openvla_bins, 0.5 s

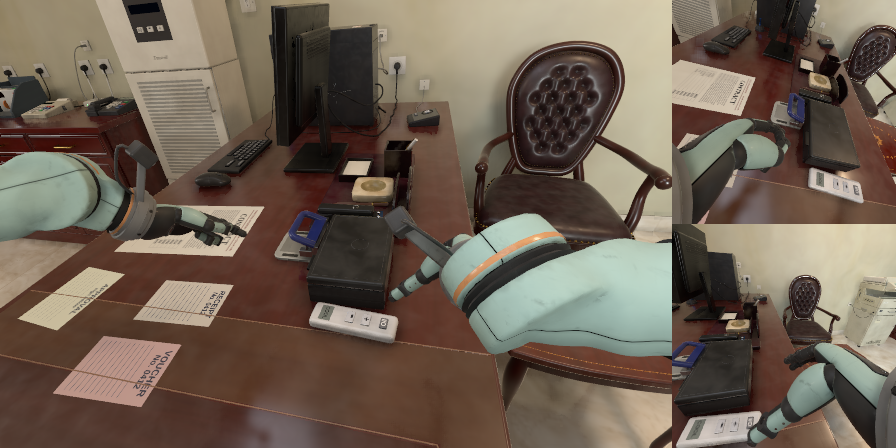R 105 61 410, -41 41 81, 71 -42 57, 81, tips 13 -10 103, 18 89 104, 3 90 105. L -147 30 471, 85 50 18, 14 11 -98, 0, tips 28 -66 80, 24 -92 102, 4 -34 54. Camera 437, -8 -83 -55

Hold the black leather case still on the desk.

122 151 193 150 134 175 255 128 128 128 128 128 128 128 128 128 157 153 180 101 130 69 0 128 128 128 128 128 128 128 128 128
